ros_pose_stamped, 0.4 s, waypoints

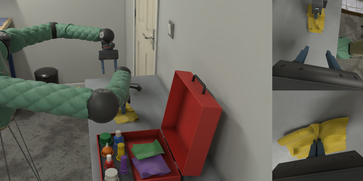R 703 8 14, 0 0 -100, 14 -99 0, 2. L 658 248 145, 0 -53 -85, -100 0 0, 59. Base. Camera 532 -1376 831, 15 88 -45, 99 -17 1
right_pose: {position: {x: 0.7031, y: 0.0083, z: 0.0136}, orientation: {x: 0.997, y: 0.071, z: 0.001, w: 0.001}}
right_gripper: {position: 0.0025}
left_pose: {position: {x: 0.6583, y: 0.2485, z: 0.1446}, orientation: {x: 0.680, y: -0.679, z: 0.197, w: 0.194}}
left_gripper: {position: 0.0588}
base: {forward: 0.0000, left: 0.0000, turn_left: 0.000}

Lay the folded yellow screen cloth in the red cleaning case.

right_pose: {position: {x: 0.7192, y: -0.0123, z: 0.1461}, orientation: {x: 1.000, y: 0.026, z: -0.003, w: 0.001}}
right_gripper: {position: 0.0031}
left_pose: {position: {x: 0.6583, y: 0.2484, z: 0.1445}, orientation: {x: 0.680, y: -0.679, z: 0.197, w: 0.194}}
base: {forward: 0.0000, left: -0.0001, turn_left: 0.000}
